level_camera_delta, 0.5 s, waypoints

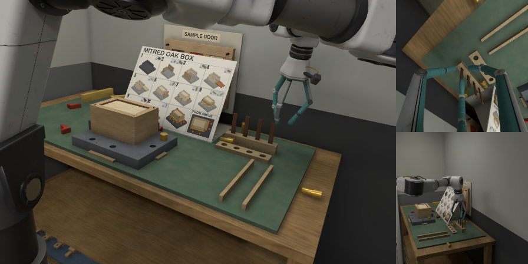R 287 315 894, -2 99 15, -99 -4 11, 37, tips 0 -25 200, 22 12 200, -21 12 199. Base. Camera 456, 3 39 92, 100 -8 0

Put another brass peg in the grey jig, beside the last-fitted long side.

R425498636496541488499i500500500m500500500 B500500500
